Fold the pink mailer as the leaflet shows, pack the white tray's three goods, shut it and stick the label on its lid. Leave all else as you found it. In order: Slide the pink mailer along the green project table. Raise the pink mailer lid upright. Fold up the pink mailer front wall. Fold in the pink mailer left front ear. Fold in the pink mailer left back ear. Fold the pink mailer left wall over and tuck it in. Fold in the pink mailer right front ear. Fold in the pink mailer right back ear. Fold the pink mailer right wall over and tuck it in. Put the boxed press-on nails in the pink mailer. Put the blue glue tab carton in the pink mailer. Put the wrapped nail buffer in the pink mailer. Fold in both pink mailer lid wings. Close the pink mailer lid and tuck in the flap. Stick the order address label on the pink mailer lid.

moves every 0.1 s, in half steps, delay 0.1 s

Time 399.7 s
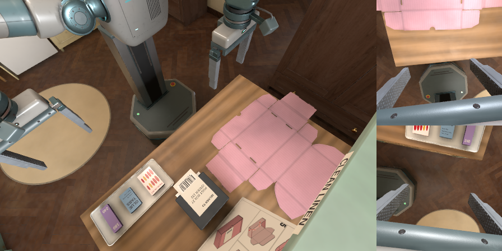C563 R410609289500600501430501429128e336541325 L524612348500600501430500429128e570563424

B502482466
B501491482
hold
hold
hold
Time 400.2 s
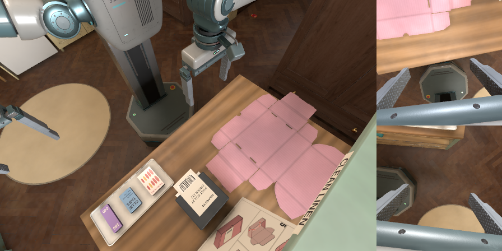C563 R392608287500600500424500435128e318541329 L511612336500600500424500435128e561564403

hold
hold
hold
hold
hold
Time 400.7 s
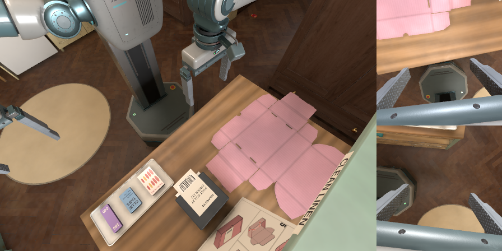C563 R392609286500600501424501435128e318541329 L511612336500600500424500435128e560564403

hold
hold
hold
B500501499
B499509495
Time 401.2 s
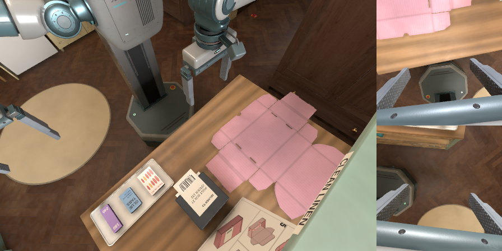C563 R392608287500600500424500435128e318541329 L511612336500600500424500435128e561564403

B498523488
B497537480
B497549473
B497556469
B496558468
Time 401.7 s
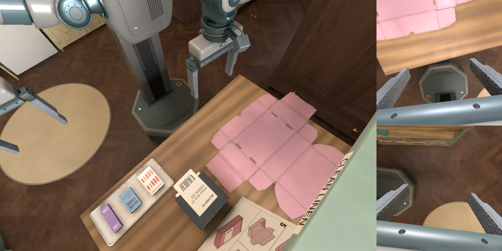C563 R394608302500600500420500440128e322540346 L516611343500600500420500440128e569564406

B496556469
B497549472
B498539478
B498526486
B499511494
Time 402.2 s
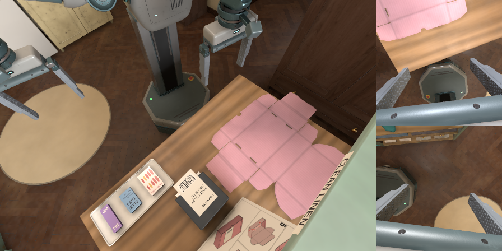C563 R399608323500600500415500448128e332541377 L524612352500600500415500448128e583564409

hold
hold
hold
hold
hold
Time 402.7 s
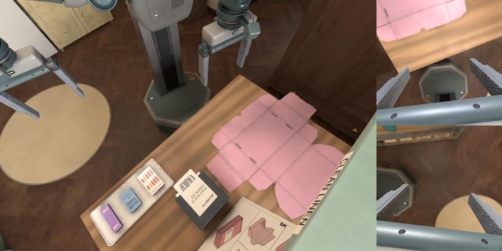C563 R398609324500600501414501449128e333541380 L524612352500600500414500449128e585564409

hold
hold
hold
hold
hold
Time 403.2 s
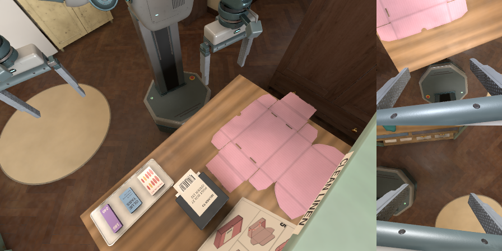C563 R399608325500600500414500449128e334541380 L525612353500600500414500449128e585564410

hold
hold
R499500503
hold
R496502501499502498500
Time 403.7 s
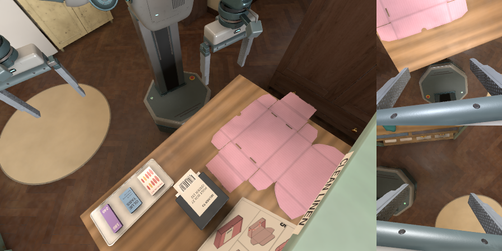C563 R399608325500600500414500449128e333541380 L525612353500600500414500449128e585564410

R494504502499504498500
R492506501499504496500
R490508501499506496500
R490512501498506494500
R489514500498506494500
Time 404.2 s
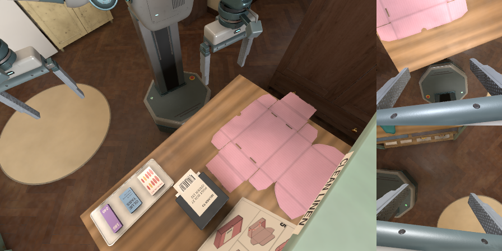C563 R397610325502600500413502451128e332544381 L525612353500600500414500449128e585564410

R489518500498506494500
R489520500498508494500
R491522499498508494500
R493524498497508492500e486536503
R497528497497508492500e484544502
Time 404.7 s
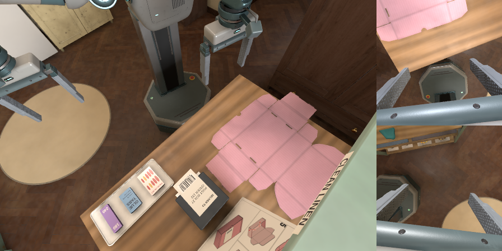C563 R395614324507600498410505456128e328550382 L525612353500600500414500449128e585564410

R501530496497506491500e486552496
R503534497499506490500e486554496
R509534497499506490500e487556494
R513536495499506490500e490560491
R521536493499504490500e493564486
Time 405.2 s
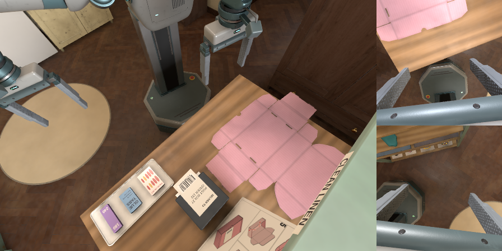C563 R395621322514599496409511460128e325559383 L525612353500600500414500449128e585564410

R526536491499502490500e496564482
R533534491497502491500e504560475
R539532490497502491500e506556475
R545532488497500491500e510558469
R549530489497498491500e513556466
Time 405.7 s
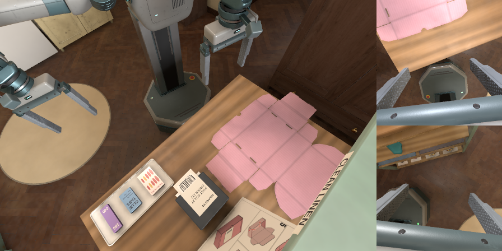C563 R401629320521598495409517462128e324570380 L525612353500600500414500449128e585564410

R555526487495496493500e518550462
R559522488495496493500e521542458
R563518486494494494500
R566516487494494494500
R565510486492494496500e531530455 Le495502498
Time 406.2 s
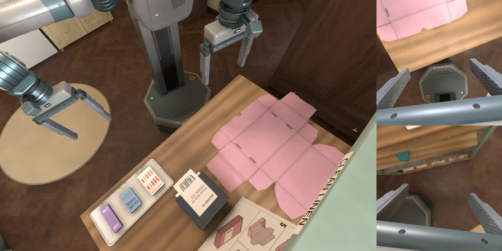C563 R412634317526596493411521459128e327580373 L525612353500600500414500449128e585564410

R567506487492492496500e535522454 Le495502498
R567502487490492497500e536514453
R569498486491492499500e538510451
R569494486489492500500e540500452 Le497498499
R563492486489490500500e538496452
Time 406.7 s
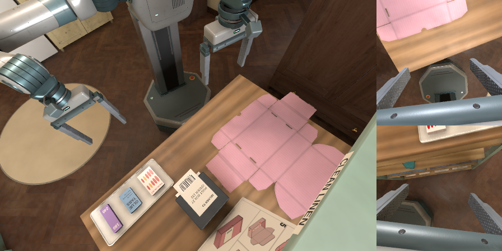C563 R426636313528595489414520453128e334584365 L525612353500600500414500449128e585563410

R559488488487490500500e537490459
R553484488488492502500e537486461 Le497498499
R551484488488492502500e537482466
R547482490489494504500e535480466
R543480489489494504500e535476468
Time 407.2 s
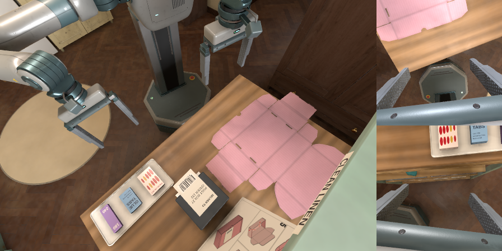C563 R438634310528594483417515446128e341582356 L525612353500600500414500449128e585563410

R539480490489494504500e534474471
R535480490489494504500e527476475
R531480491489494504500e527474480 Le495508493
R527480493489496504500e523476481
R523480492489496504500e524476483
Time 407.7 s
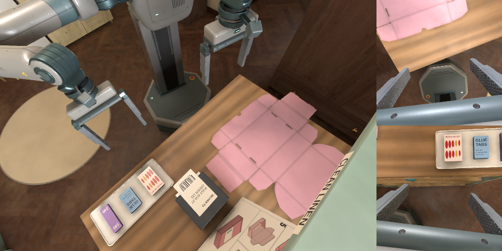C563 R445631307526594477419508442128e347577351 L525612353500600500414500449128e585563410

R519482493491496503500e521478486
R515484495492498503500e518478490
R513484495492498503500e516482490
R511486496e511480494
R508488497496498501500
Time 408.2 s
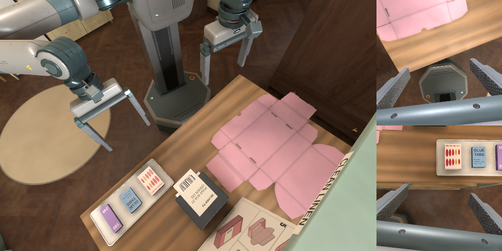C563 R449628306524593472420503440128e351572348 L525612353500600500414500449128e585564410

R506492500
R504494501498500501500
R503496501498500501500
hold
hold
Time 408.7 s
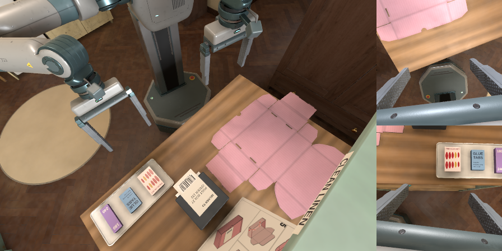C563 R450627305524593470420501440128e352570348 L525612353500600500414500449128e585564410

hold
hold
R500496506
R500494506
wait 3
R501498504
L503500501500498500500
L509506497498490501500
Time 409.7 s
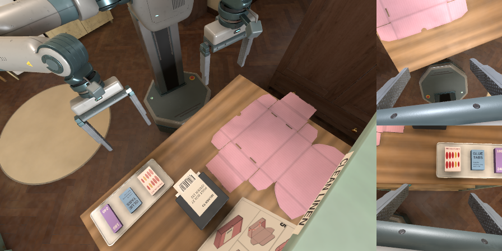C563 R449626305524593470420501440128e352570348 L525612353500600500414500449128e585564410

L523516486496478499500e509496507
L541528473494460500500e515492514
L564540458492444501500e522488520
L590552449489426500500e528490526
L615562440485412499500e533486533
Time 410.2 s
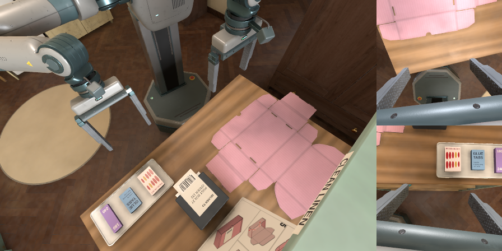C563 R450626305524592470420501440128e352570348 L529615350500600498422499437128e587563412

L642568439481402500500e539488539
L667570439477396500500e544490546
L689566446472394499500e545488548
L703562456470394500500e543486550
L708554469470398498500e541490549
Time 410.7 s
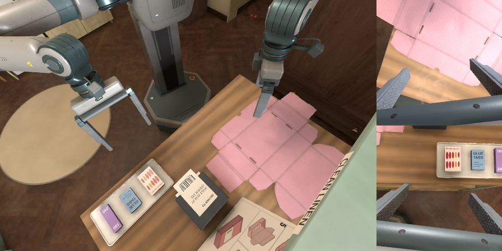C563 R450626305524593470420501440128e352570348 L555628337504599488476490403128e595560420

L706546482470406498500e539492550
L693538493470416498500e534496543
L671528503472430499500e529494539
L641518508476444498500e521494531
L603510510482460498500e514496521
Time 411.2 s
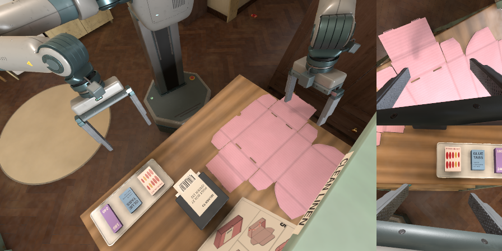C563 R450626305524592470420501440128e352570348 L599640331518595475545469416128e603558430

L562504508489476498500
L530500506
hold
hold
L501498502500500500500
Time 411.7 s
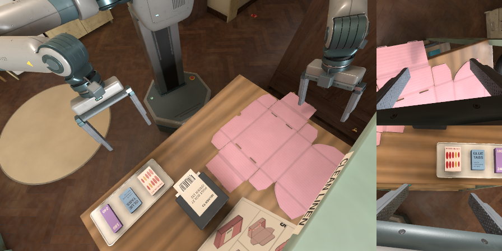C563 R450626305524593470420501440128e351570348 L613641332524593471559462429128e606557434

hold
R503498503500500500485 L501500502500500500485
R530500500497500499500 L501502502
R563504497495500498476 L503506501500500500483
R600508494494498496500 L504510499
R623512493492498496480 L506514498500500500484
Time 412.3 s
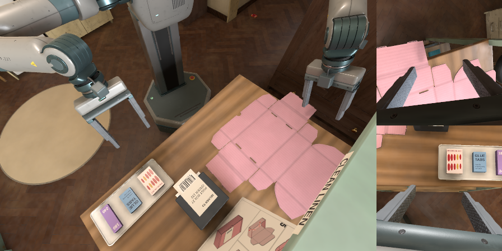C563 R453627305524592470420501440093e354570346 L613642332524593471559462429096e606557433

R635514492492498494500 L505514496
R639512491492498494481e622484442 L503514497500500500484
R641512490491496493500 L504514499
R641512490491496493480 L504514499500500500483
R642514492491496493500 L504514499
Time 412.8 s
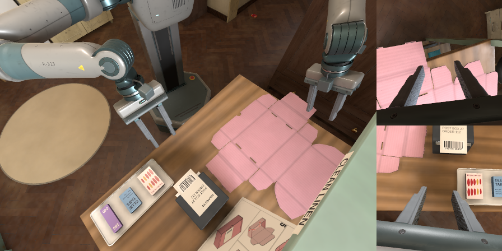C563 R480630302528590465421500439054e376566334 L614645330524593472559463429064e605559432

R641514490491498493483 L504514499500500500484
R641516484492498494500e632506470 L504512499
R636520477492498494491e630510477 L506512498498500501484
R628526461492498496500e626516483 L503512497
R620536445494498496500e617530488 L504514499500500500485
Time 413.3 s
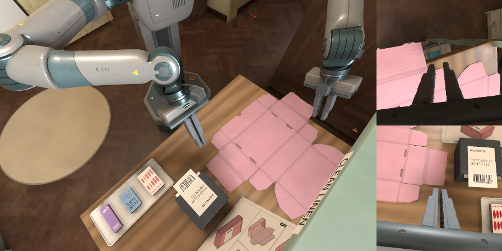C563 R509633299532587461422500437005e402567327 L615648330524593471559463429015e605561431

R608542428e610538493 L503514497
R598550417497500497495e609544497 L501514497
R588552407e607544502 L501508497
R583552405
R574548410
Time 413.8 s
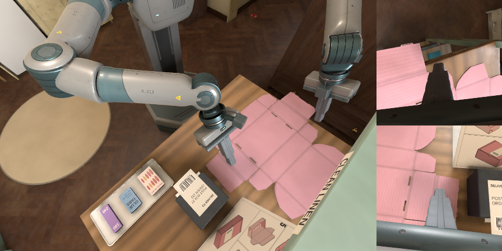C563 R531642284533585460423500437000e425573325 L615651329524593472559463429000e605563430

R567540419
R546528443
R523516469
hold
hold
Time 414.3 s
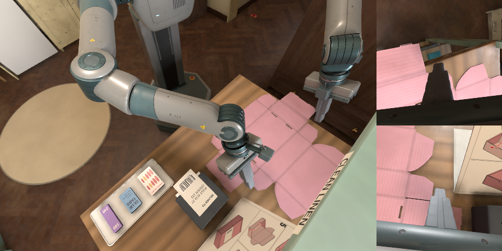C563 R544651270533585460423500437000e442581328 L616652328524593472559463429000e605564430

hold
hold
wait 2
R496498501 L497496503
R496498499
hold
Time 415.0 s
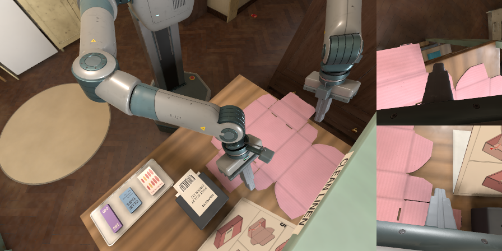C563 R544651269533585459423500437000e442582328 L616652329524593472559463429000e605564430

hold
L499498503
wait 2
R497512503500498500500 L499514503
R498526505 L496528501
R498536505 L496538501
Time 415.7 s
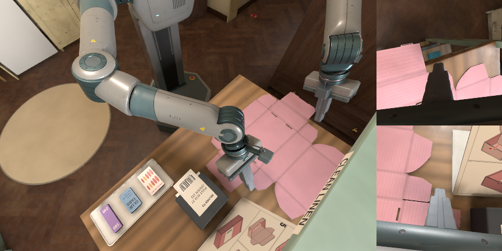C563 R544651269534585459423500436000e442582328 L615652329524593471559463429000e605564430

R498532507 L494534502498502501500
R498520513 L487524507
R495510523e500502500 L481510511
R486502533 L472502523
R474500541500498500500 L463500539500498500500
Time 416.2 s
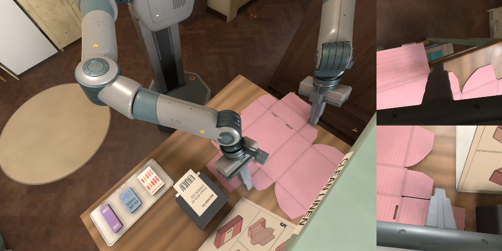C563 R544657271534585459423500436000e441585327 L614658329524593471559462428000e605567430

R459500553 L455500558
R451502564500496500500 L445502572502496499500
R444504575e437492490 L440502581e515472535
R444504577e438492492 L438502583502496499500
R448504569503496501500e449494495 L443502578
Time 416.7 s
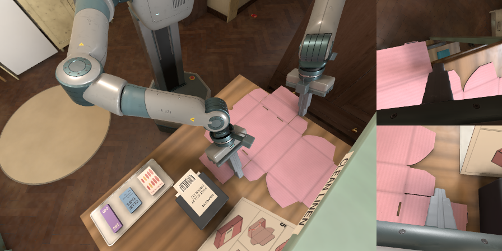C563 R538657280535584459424500435000e431583325 L606658338524592471560462429000e609561436

R457504558e461496497 L453500565
R470498534 L472496542
R486488515501500502510 L492486520501498502500
R508464504500500500500 L510464503499490504500
R531442504497500497530 L518442490496480508512
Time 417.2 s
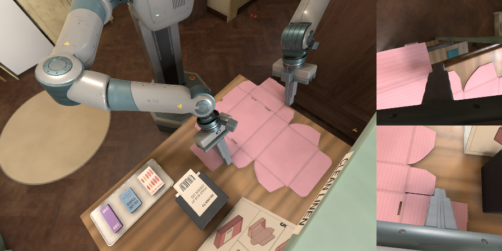C563 R529657291536584460425500434000e422581325 L597658351525592471560462430000e611558441

R565446515494500494500 L530448477490454514500
R593468529490500491530e577494509 L542466464483428523521
R615488538488500489500 L552488454478406529500
R627498540485500488530 L559498445473392533511e490530465
R630500543485500486500 L561500444472388533500e486530460
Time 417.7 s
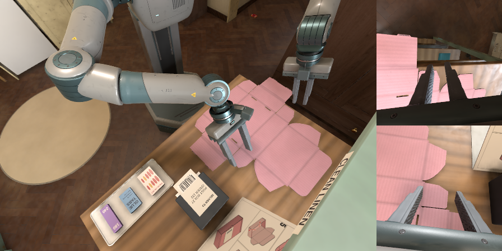C563 R542649294539581456425500434069e432578326 L604650346524593473585466459024e610557441

R625498543485500486523 L559500445471386532510
R614498540485500486500 L555498446473390531500
R599496535487500488500 L552500450474396528506
R566498525 L546498456477412525500
R534496513 L535500466481430519500
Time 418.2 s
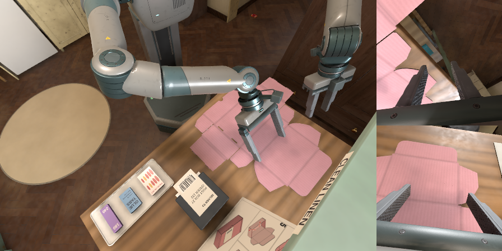C563 R568650302545573448425500434120e454583331 L616650334523594474592488538051e608563434

L522496479488456513500
hold
L501496497498492501500
hold
hold
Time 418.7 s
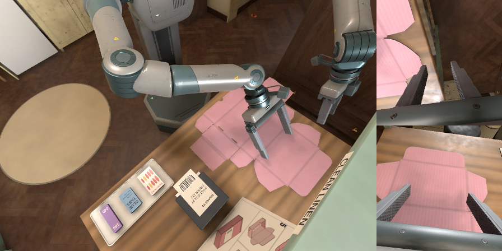C563 R572649303547571447425500434120e457584332 L621650330522594474575500566051e606566431

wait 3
L496496501
hold
hold
R501514497 L497516499500498500496
R503530497497498499500e510518505 L499534496500496500500
R505546496 L499544496
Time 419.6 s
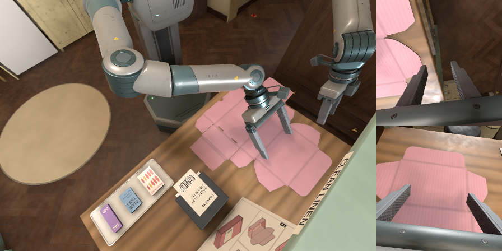C563 R572649303547571447425500434120e457585332 L621650330523594474575500566051e606566430

R505546496 L499540496
R503532497500498500500 L492526494
L486510490
L486496490
L491488493
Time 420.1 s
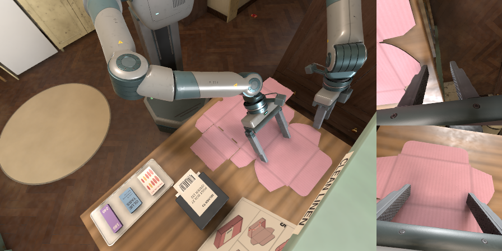C563 R573656302548570447426500433120e458588333 L620658328523594475574500567047e605570428

L494482496
L494476494
L492474494
L489470493
L486466490
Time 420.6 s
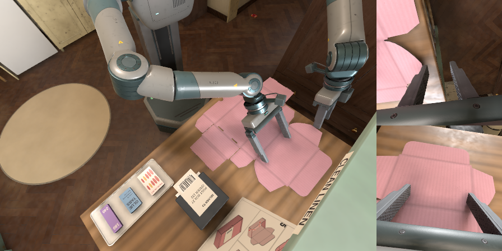C563 R574656302548570447426500433120e458589333 L620655328523594475574499567046e604568427

L483464487
L482466485
L479468484
L476472481
L477474483
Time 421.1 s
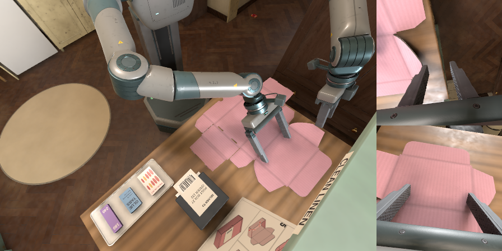C563 R574656302548570447426500433120e458589333 L618649326524594475574499567046e602566426

L489480493
R493508505 L502488506498500505500
R483488519 L490500501493502522500
R465470540 L473510490487502541500
R439466579e455476482 L464520483483504555500
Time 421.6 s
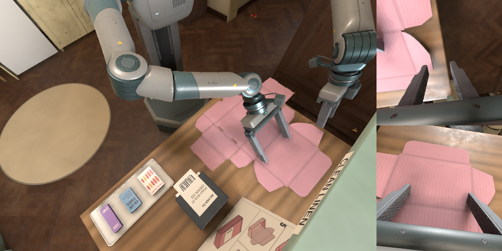C563 R573656303548570447426500433120e458589333 L615646324520594474574503567047e602565426

R412474616e448480480 L469524485479504560500
R391488647e447488481 L477522489476506559500
R383494656e452500485 L487518492474508558494e521586518
R390500645e467506490 L491512493473508554500e512588517
R405506623e481512494 L493508492471508551492e505582507
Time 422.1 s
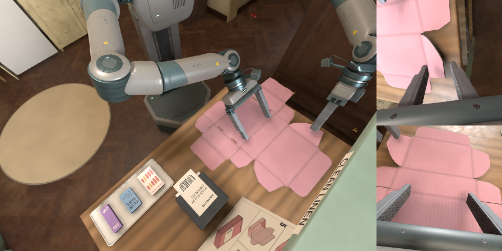C563 R559652322548570447426500433120e448585329 L610651321485592463569536563047e608580431

R430526589e490522497 L489508493473508544500
R452540557 L489506493474506539491
R473536531 L487504492477504531500
L487504492479502524485
L487502492483500519500
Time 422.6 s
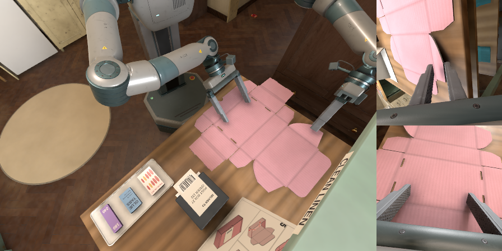C563 R543656343548570447426500433120e445589329 L609653319453572448553570548024e609595434

L488500491486498514492
L489498493492498507500
L492502496499498498500
L492502496502498493500
hold
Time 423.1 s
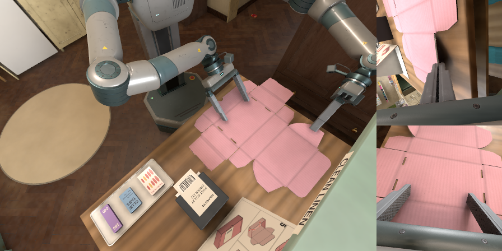C563 R543656344549569447426500433120e445590329 L607652318447562442546579541002e609600435

hold
hold
hold
L493504498501500497512
hold
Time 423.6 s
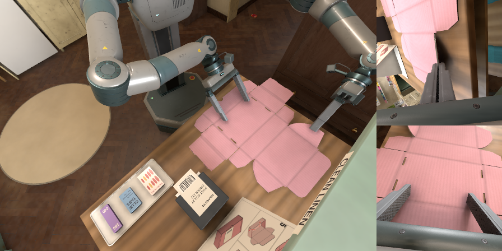C563 R543656344549569447426500433120e445590329 L607652318448563442548577541007e609599435

hold
hold
L499496498499500503500
L499498496496502508500
L496500495497502510500
